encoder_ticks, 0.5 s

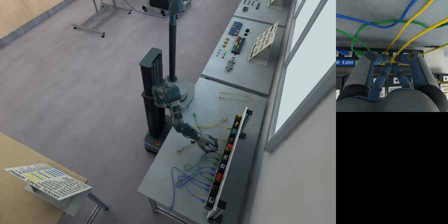R joints 117 -74 41 114 -41 -15 -92, 486 -319 93, 83 10 -55, 29 76 59, 12, tips 0 -20 157, 20 0 157, 0 11 154, -13 0 154. Torso joints 577. Base. Camera 452 -1027 1385, -25 54 -81, 91 41 -1
3383,1201,2512,3350,1576,1876,1007,12,0,-20,157,20,0,157,0,11,154,-13,0,154,577,0,0,2048

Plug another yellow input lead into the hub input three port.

3322,1202,2505,3338,1638,1930,1053,0,0,-15,155,12,0,153,0,10,153,-12,0,154,577,0,0,2048
